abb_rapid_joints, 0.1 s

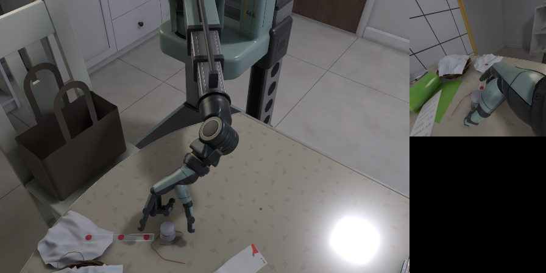R joints -44 84 100 100 -55 -55 135, 677 421 35, 60 44 -66, 60 -80 0, 64, tips 15 -6 124, 15 103 124, 6 43 74, -10 40 66. Torso joints 468. Camera 964 743 759, -55 -42 -72, -61 79 1
MoveAbsJ [-43.7,84.3,99.9,99.9,-54.9,-55.4,135.3], vmax, fine, tool0;
g_MoveTo 64.1;
Set_thumb [14.7,-5.7,124.0];
Set_index [14.9,103.4,124.3];
Set_middle [6.3,43.3,73.8];
Set_ring [-9.9,40.1,66.0];
Set_torso [467.8];

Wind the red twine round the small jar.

MoveAbsJ [-43.1,87.1,99.2,99.2,-51.1,-55.8,128.3], vmax, fine, tool0;
g_MoveTo 49.6;
Set_thumb [14.7,5.3,121.0];
Set_index [14.9,93.5,125.3];
Set_middle [6.3,43.0,73.5];
Set_ring [-9.9,40.0,66.0];
